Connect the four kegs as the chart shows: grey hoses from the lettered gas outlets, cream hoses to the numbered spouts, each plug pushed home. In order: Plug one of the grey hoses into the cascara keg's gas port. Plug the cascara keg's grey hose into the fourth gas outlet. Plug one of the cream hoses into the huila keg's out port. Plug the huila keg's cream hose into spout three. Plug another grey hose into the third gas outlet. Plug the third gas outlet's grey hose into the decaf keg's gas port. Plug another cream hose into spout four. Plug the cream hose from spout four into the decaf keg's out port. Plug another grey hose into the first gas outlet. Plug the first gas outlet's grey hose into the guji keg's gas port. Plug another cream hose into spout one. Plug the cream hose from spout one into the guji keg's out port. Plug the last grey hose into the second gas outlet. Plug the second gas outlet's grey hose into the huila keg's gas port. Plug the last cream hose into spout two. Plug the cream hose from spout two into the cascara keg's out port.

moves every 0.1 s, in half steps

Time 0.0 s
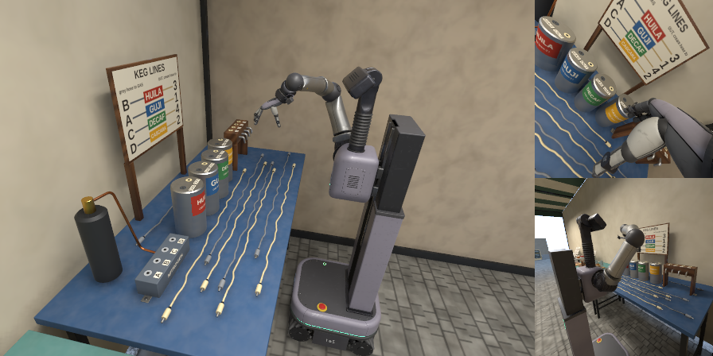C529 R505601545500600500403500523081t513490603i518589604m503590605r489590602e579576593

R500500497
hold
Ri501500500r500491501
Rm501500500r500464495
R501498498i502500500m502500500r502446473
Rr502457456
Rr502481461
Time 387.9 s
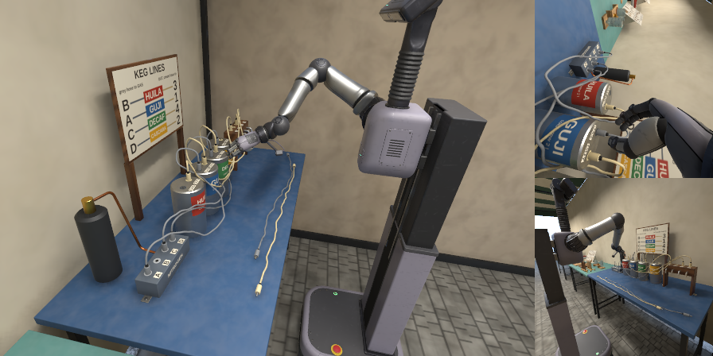C529 R474615494439573531438480424019t512524604i520555605m506555605r492534556e554544546

R544494459447522434500
R548494454450532444500e511450463
R555496451453544453500
R562498449460560464500
R567500448464570472500
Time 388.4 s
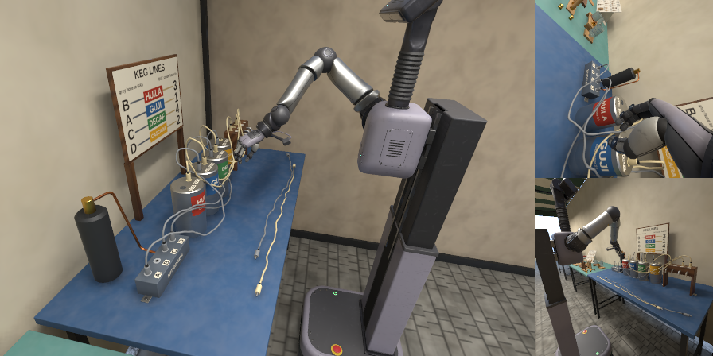C529 R485616484474596510417483447019t512524604i520555605m506555605r492534556e555535540

R573504448468578476500
R573504448469580478500
R572504449470580480500
R567502453473576482500e478500460
R558502461479562484500
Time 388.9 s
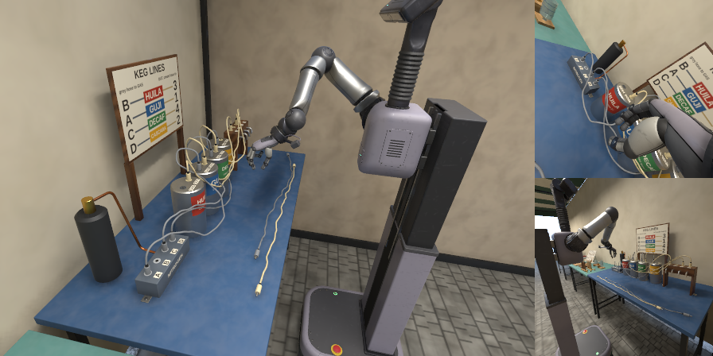C529 R498616474491600498400491498019t512524604i520555605m506555605r492534556e552535534

R543502470484546488500
R526502482490528493500
hold
R506500495
hold
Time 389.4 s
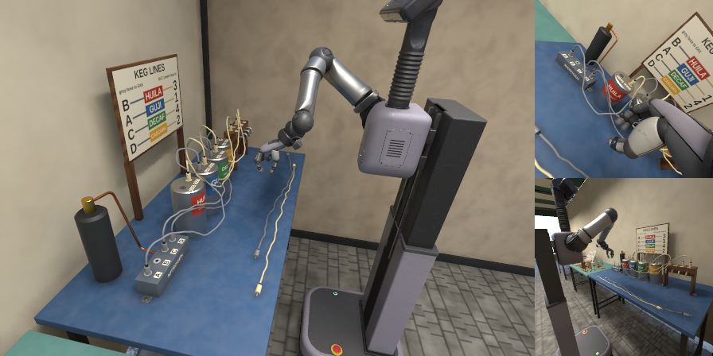C529 R504617470495600492402496520019t512524604i520555605m506555605r492534556e550535530

hold
hold
B500501500
B500509500
B499524500
B498540499
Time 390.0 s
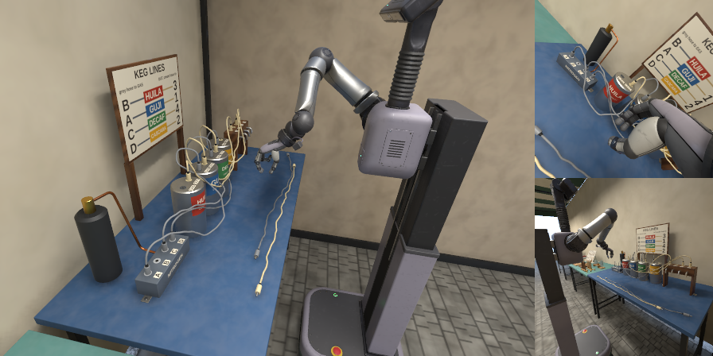C529 R503617467495599492402496520019t512524604i520555605m506555605r492534556e549535526

B498551499
B498554500
B498549500
B498536500
B499519499
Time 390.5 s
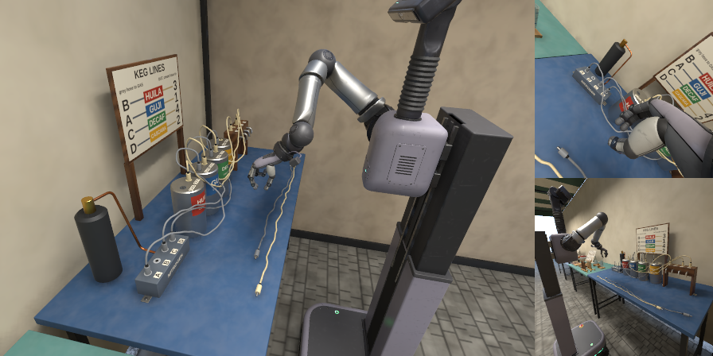C529 R499617441495600493402496520019t512524604i520555605m506555605r492534556e546535502

hold
hold
hold
hold
hold
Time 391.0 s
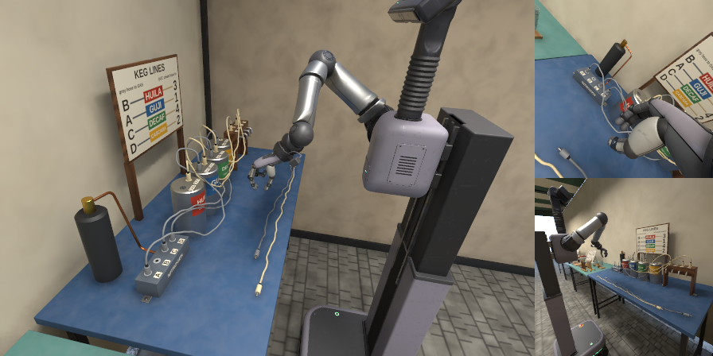C529 R499617441495600492402496520019t512524604i520555605m506555605r492534556e546535501

hold
hold
R502514501
R500532500
R501564498
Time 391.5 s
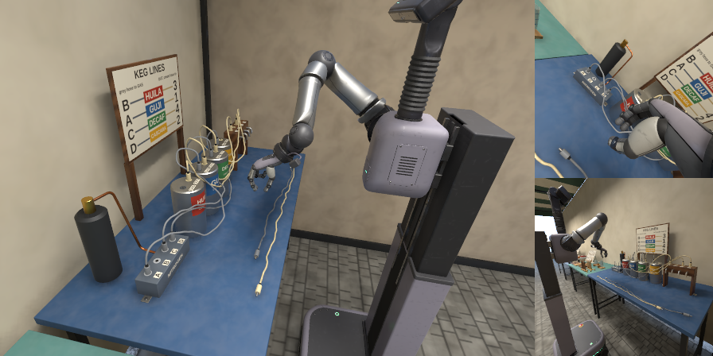C529 R499618441495600492402496520019t512524604i520555605m506555605r492534556e545535500

R500594500
R500618503
R500634503e447588477
R502642501e447602477
R503646502
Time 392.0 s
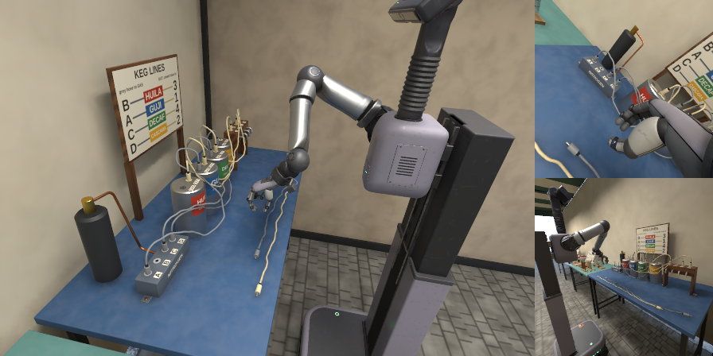C529 R499640441495600492402497520019t512524604i520555605m506555605r492534556e536548496

R503642502
R503632502
R502606501
R503578500
R503546500
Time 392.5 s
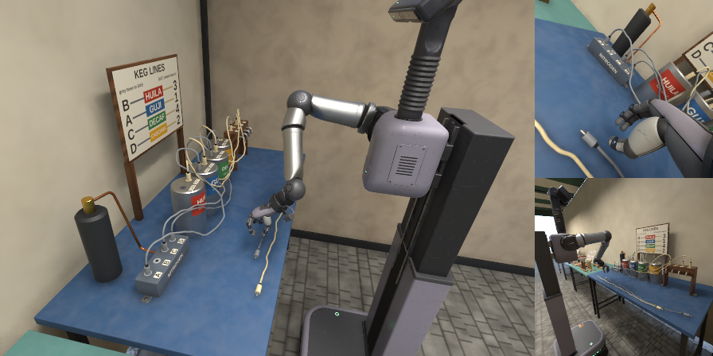C529 R499664442495600492402497520019t512524604i520555605m506555605r492534556e530566492

hold
hold
hold
hold
hold
R500512500
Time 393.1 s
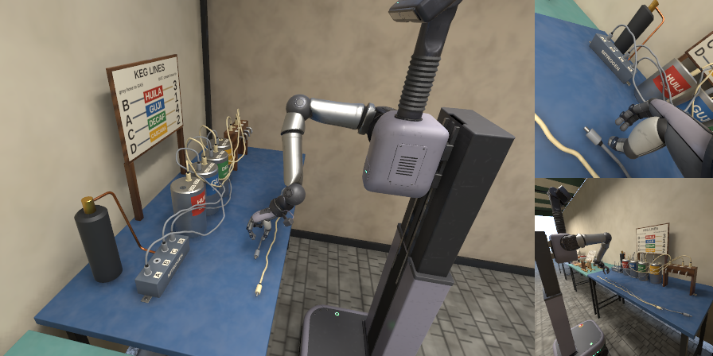C529 R499667442495600492402496520019t512524604i520555605m506555605r492534556e529569491

R500526500
R500548500500502500500
R500562497
R501566498e499560489
R501558498
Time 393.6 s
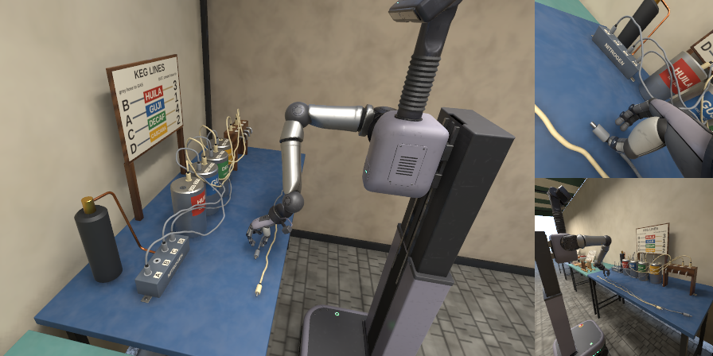C529 R499675442495600492402496521019t512524604i520555605m506555605r492534556e529576489

R501546498
R501534498
R501526498
R501518498
hold
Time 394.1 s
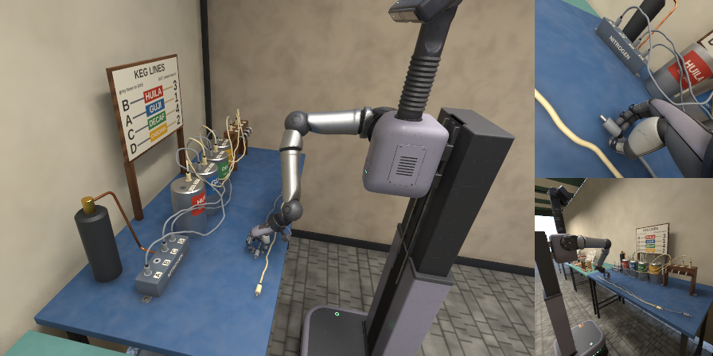C529 R499682442494600492402496521019t512524604i520555605m506555605r492534556e529582488

hold
hold
R500504500
R500500500t501503500i500497500m500496500
R501498498
Rt500504500i500496500m500495500
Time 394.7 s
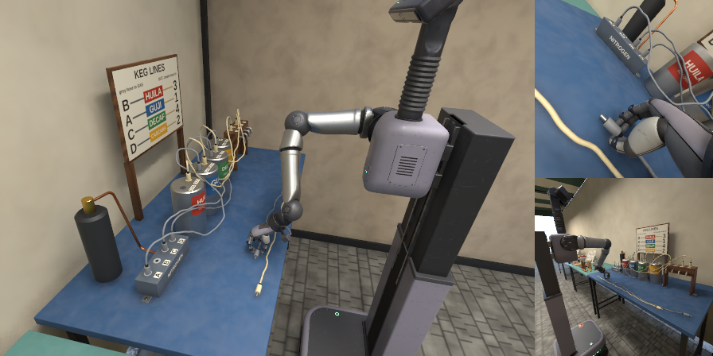C529 R499682442495600492402496521014t513526604i520553605m506552605r492534556e529582488

Rt500504500i500496500m500495500
Rt500498500i500501500m500495500
Rt500498500m500495500
Rt501504499i500498499m500499499r500500499
Rt501512497i499494499m499498498r500500498
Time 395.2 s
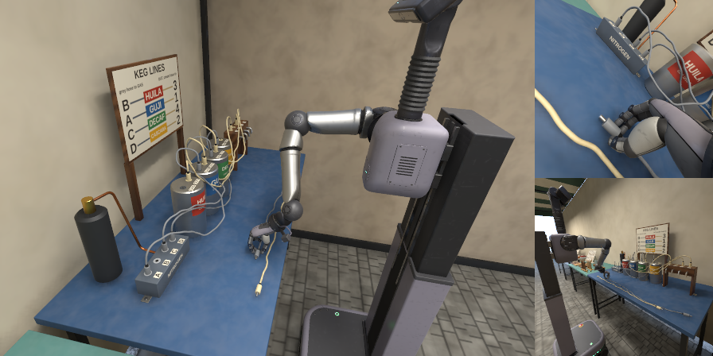C529 R499682442495600492402496521012t513526604i520552605m506548605r492534555e529582488

Rt502518495i499492498m499496497r500500497
Rt501513496
Rt501512496r500500498
Rt501513496m500494498r500500498
Rr500500498
Ri499492498m500493497r500500498
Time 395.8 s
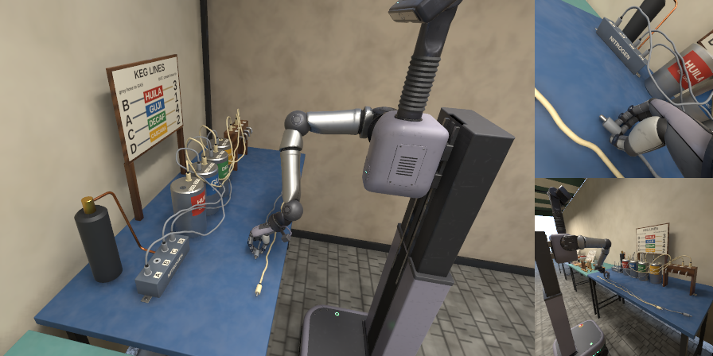C529 R499682442495600492402496521010t512528604i520551605m505548605r492534551e529582488

Rt502514496r500500498
Rt502515495r500500498
Ri498491497m499492497r500500498
Rt502516495r500501498
hold
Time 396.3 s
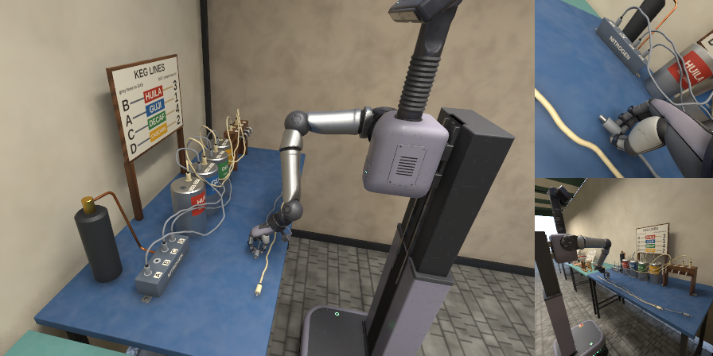C529 R499682442495600492402496521009t512528604i520551606m505548605r492535548e529582488

R500500500
hold
Rt502516494m500492496r500501499
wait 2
R500496500
R500488500
R499474494503498502500
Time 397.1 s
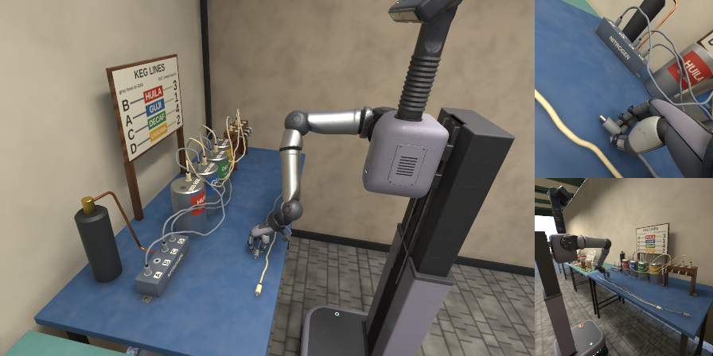C529 R499681442495600492402496521009t513528604i520551606m506548605r492536547e529581488

R499458484508496503500
R496440462518488509500
R494424440527482514500
R492412418538474519500e497444409
R491406407545468524500e502446398
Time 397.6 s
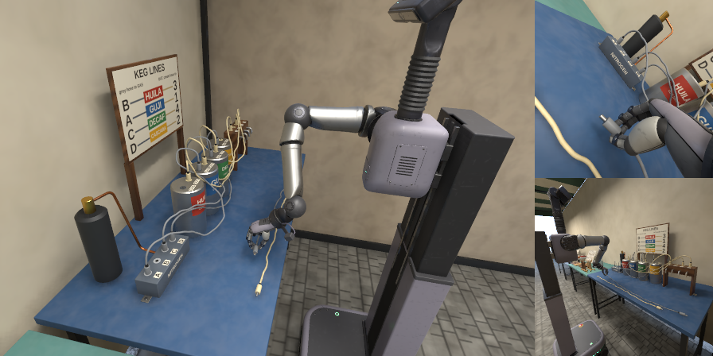C529 R497670435489599504401489512009t513528604i520551606m506548605r492536547e528573480

R490406401549466525500e505468411
R490410404546468525500e506492434
R493426421540474520500e503512460
R495444441529480515500e501518478
R497464465518488509500e501514486
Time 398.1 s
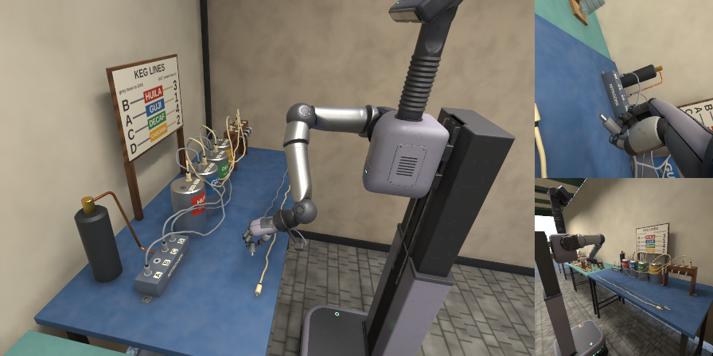C529 R494654419472592528404475487009t513528604i520551606m506548605r492536547e528570468

Re500508493
hold
hold
hold
hold
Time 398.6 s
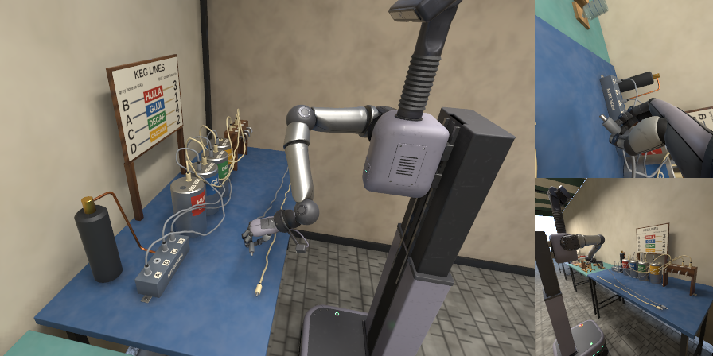C529 R494652417470590531405474484009t513528604i520551606m506548605r492536547e528571467

B501503500
B505513500
B511528501
R498502493 B516541501
B520551501
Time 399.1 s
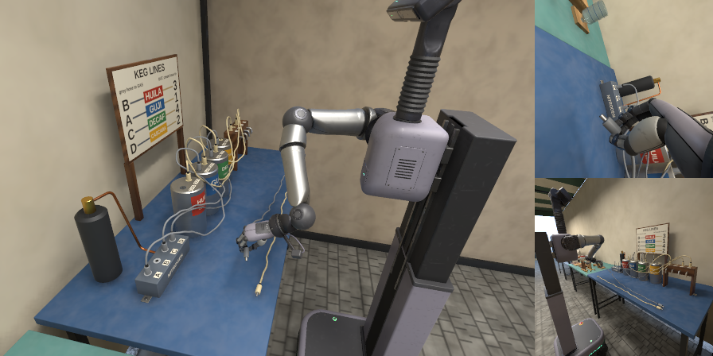C529 R489652409470590530405473484009t513528604i520551606m506548605r492536547e522571458

B521556501
B521556501
B519550501
B516541501
B511529501
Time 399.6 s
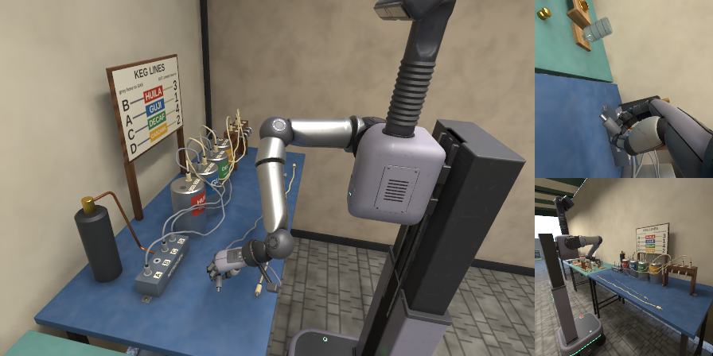C529 R473652383470590531405474483009t513528604i520551606m506548605r492536547e507571434

B506514501
hold
hold
hold
hold
